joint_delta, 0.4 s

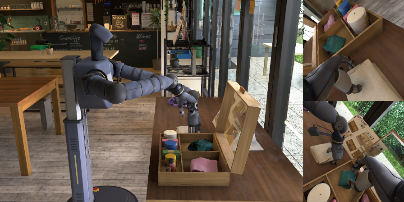R joints 100 62 -97 106 85 -54 17, 562 -238 204, 0 0 -100, 86 50 1, 26, tips 15 26 124, 24 67 126, 6 67 125, -10 40 66, -22 39 60. L joints 76 -4 -86 44 92 -66 -44, 596 -83 27, -1 25 -97, -4 97 25, 59, tips 15 -8 125, 24 -82 125, 6 -83 126, -10 -40 66, -22 -39 60. Torso joints 684. Base. Camera 472 -1739 743, -6 95 -30, 100 6 -2

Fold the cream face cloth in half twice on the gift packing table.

Rt500500500i500500500m500500500l500500500 L503473495466496487498489t500495500i500508500m500508500r500500499l500500500 B500500500
